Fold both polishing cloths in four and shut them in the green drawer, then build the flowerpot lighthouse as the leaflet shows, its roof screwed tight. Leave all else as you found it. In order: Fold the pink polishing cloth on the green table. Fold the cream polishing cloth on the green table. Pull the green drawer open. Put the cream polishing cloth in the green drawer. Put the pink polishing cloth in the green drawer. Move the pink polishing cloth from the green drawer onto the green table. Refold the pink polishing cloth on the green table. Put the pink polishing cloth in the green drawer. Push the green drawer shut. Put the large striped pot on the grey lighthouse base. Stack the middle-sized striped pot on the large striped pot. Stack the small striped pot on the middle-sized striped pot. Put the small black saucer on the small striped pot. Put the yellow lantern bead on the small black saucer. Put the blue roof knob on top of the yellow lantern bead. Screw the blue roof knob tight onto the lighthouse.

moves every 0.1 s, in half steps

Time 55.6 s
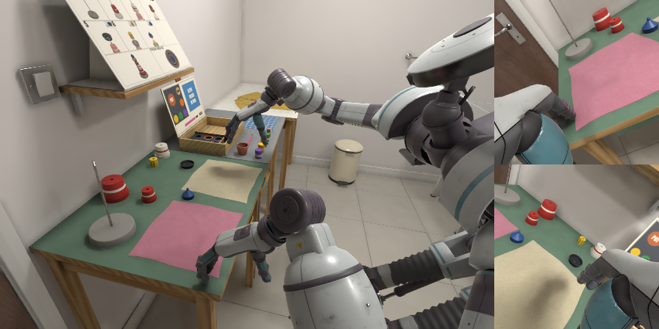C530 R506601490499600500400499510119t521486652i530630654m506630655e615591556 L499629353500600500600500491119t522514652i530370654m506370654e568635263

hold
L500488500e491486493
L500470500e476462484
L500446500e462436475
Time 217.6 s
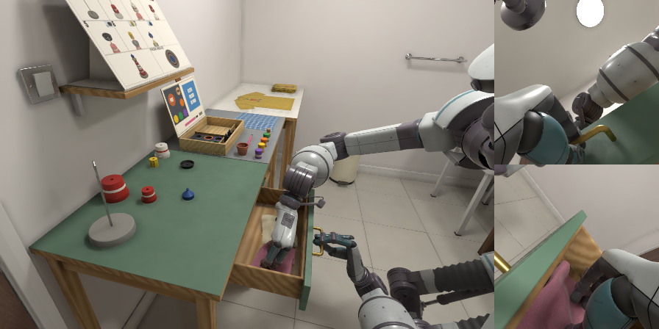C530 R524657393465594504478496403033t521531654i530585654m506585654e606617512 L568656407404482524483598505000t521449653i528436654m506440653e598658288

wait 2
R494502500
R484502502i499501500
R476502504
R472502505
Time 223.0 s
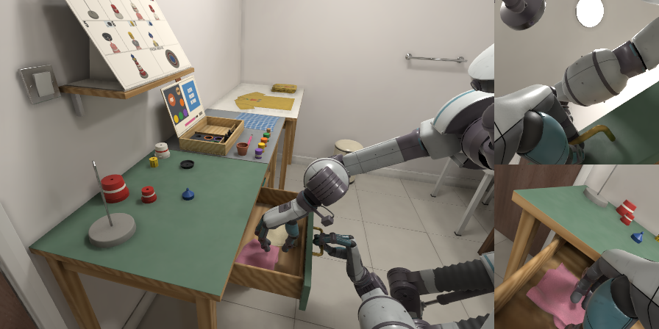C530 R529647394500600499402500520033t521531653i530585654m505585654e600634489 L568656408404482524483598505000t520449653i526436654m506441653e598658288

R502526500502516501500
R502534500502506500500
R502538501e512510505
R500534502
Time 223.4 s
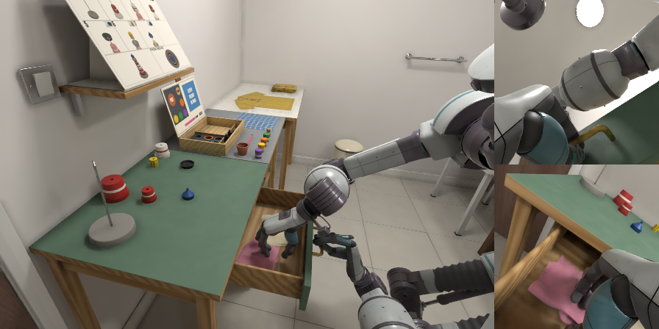C530 R529655394501600500403500524033t521531653i530585654m505585654e601637487 L568656408404482524483598505000t520449653i526436654m506441653e598658288

R500520500
hold
R500500500i500501500
hold
Ri499501500
R500502500
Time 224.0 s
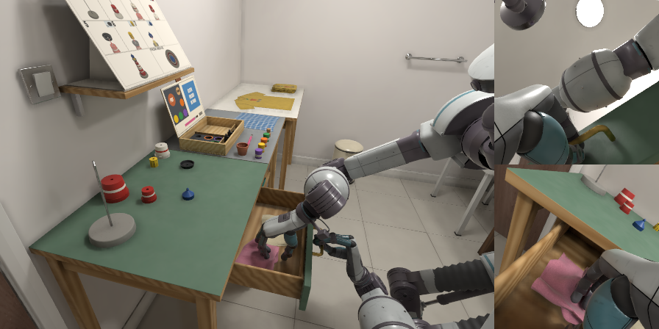C530 R529656394500600500403500524033t521531653i530585654m505585654e602638487 L568656408404482524483598505000t520449653i526436654m506441653e598658288

R500504500i499501501
Ri500501501
R502504500
hold
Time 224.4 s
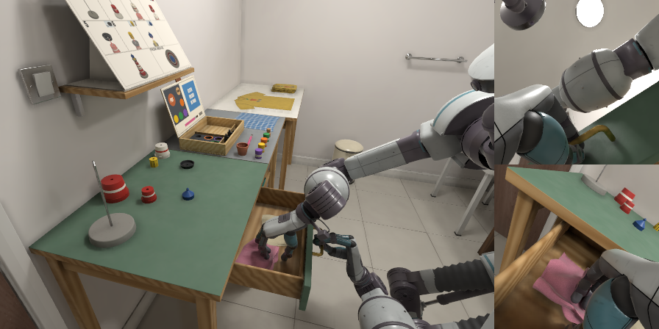C530 R529657394500600500403500524034t521531653i529585655m505585654e603638488 L568656408404482524483598505000t520449653i526436654m506441653e598658288

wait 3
Rt500503500i500495500m500497500
Rt500505500i500494499m500495500
R500502500500500500500i500493499
Rt500504500i500494500m500495500
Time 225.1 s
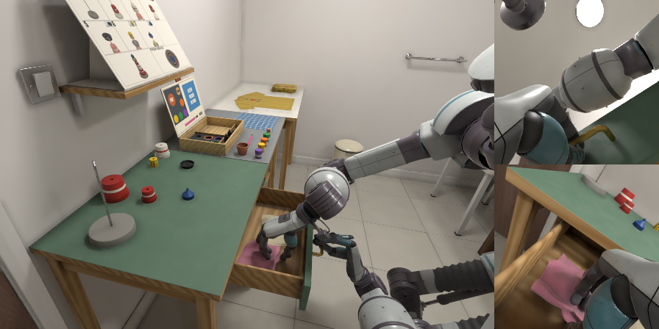C530 R529657394500600500403500524025t521535653i529580654m506581654e603638488 L568656408404482524483598505000t520449653i526436654m506441653e598658288

Rt500503500m500495500
Rt500503500i500496500m500495500
Rt500504500i500494500m500495500
Rt500504500i500494500m500495500
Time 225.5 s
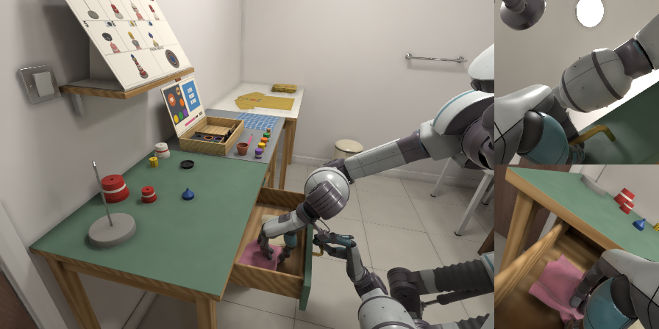C530 R529657394500600500403500524016t522538653i529575655m506575654e603638488 L568656408404482524483598505000t520449653i526436654m506441653e598658288

Rt500504500i500494500m500495500
R500504500t500504500i501493499m500495500
Rt500504500i501493499m500495500
Rt500505500i500494500m500495500
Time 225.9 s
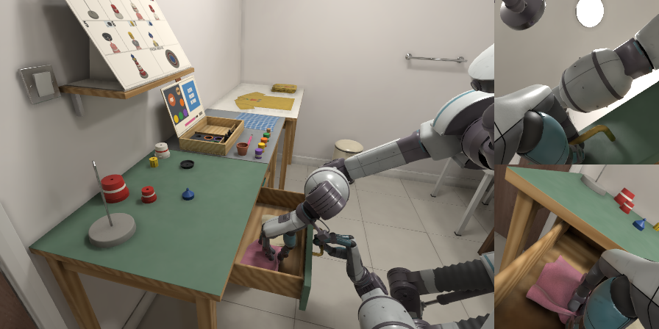C530 R529657395500600500403500524006t522542653i530568655m506569654e603638488 L568656408404482524483598505000t520449653i526436654m506441653e598658288

Rt500505500i500494500m500495500
Rt500505500i500494499m500495500
R500506498t500506500i500494499m500495500
Rt500503499i500497499m500499500
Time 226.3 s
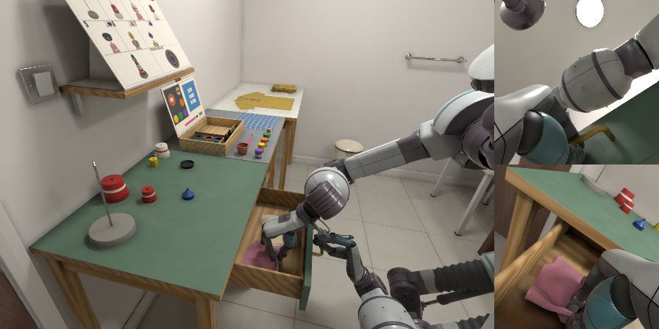C530 R529657394500600500403500524000t521545654i530564655m505563655e603638488 L568656408404482524483598505000t520449653i526436654m506441653e598658288

R500504500t500508498i499494498m500498499
Rt501513496i499490497m501497498
Rt501516495i499489496m501495498
hold
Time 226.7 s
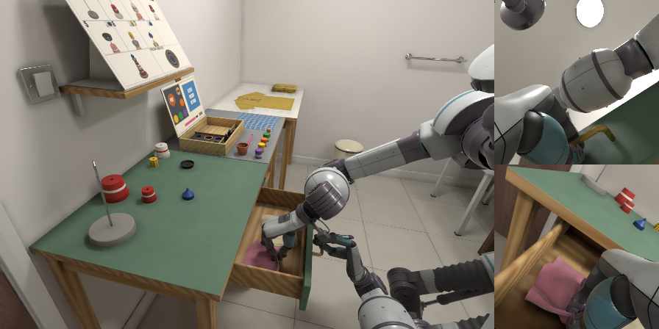C530 R529657394500600500403500524000t521545654i530562655m506561654e603638488 L568656408404482524483598505000t520449653i526436654m506441653e598658288

hold
R500504500
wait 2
R500494498
R500488498
R499484496
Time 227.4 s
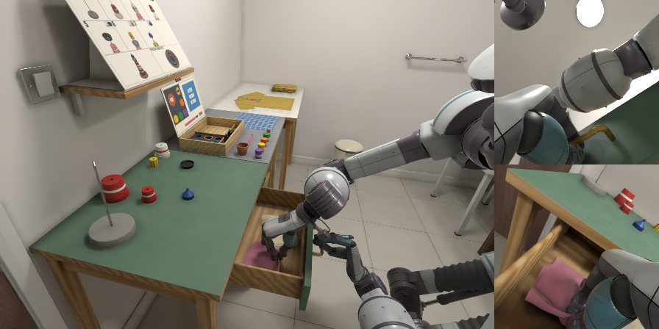C530 R529656394500600500403500524000t521545654i530561654m506560654e602638487 L568656408404482524483598505000t520449653i526436654m506441653e598658288

R500480498
R498472499
R496466499
R496466499
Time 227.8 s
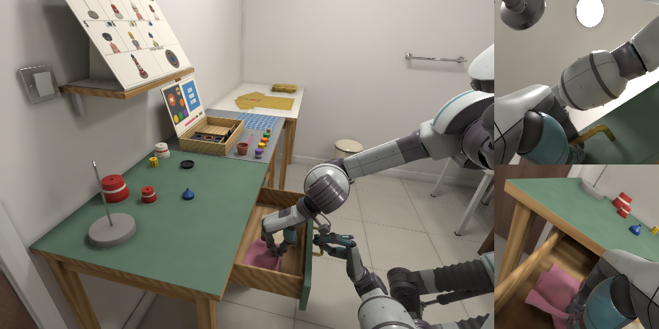C530 R528650394500600500403500524000t521545654i530561654m506560654e600636486 L568656408404482524483598505000t520449653i526436654m506441653e598658288

R498472500
R500484500
R500494500
hold
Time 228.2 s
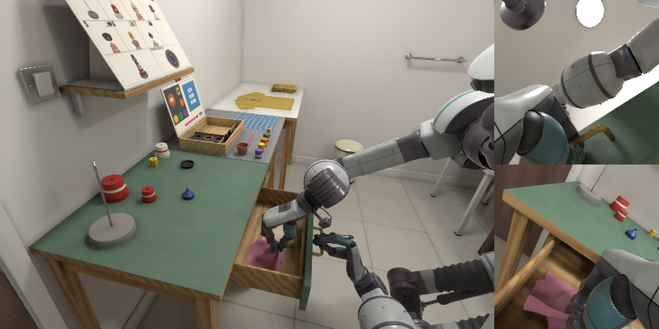C530 R528647394500600500403500524000t521545654i530561654m506560654e599635486 L568656408404482524483598505000t520449653i526436654m506441653e598658288

hold
hold
R502516500e503500505
R504532499
R506538499500500502500
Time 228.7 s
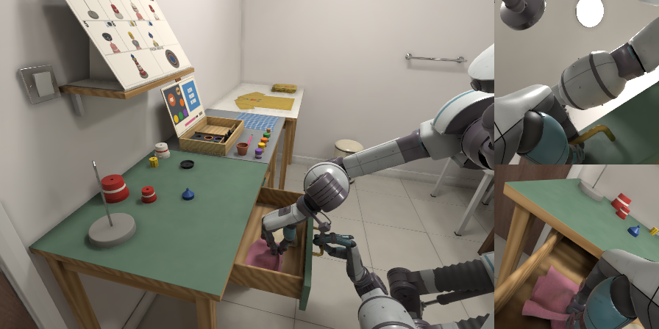C530 R529651394500600500403500524000t521545654i530561654m506560654e600635486 L568656408404482524483598505000t520449653i526436654m506441653e598658288

R506534499m500498499
R504520499t501509497i500499500m500504500
Rt501497499i500511501m500512500
Rt500489499i500519501m500518500
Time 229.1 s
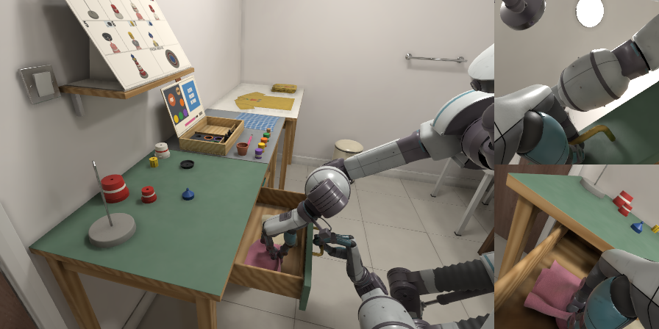C530 R529654394499600500403499524001t521545653i530566655m506567653e602638487 L568656408404482524483598505000t520449653i526436654m506441653e598658288

Rt501486500i500519500m500513500
Rt500489500i500516500m500513501
Ri500507499
Rt500499500i500502499
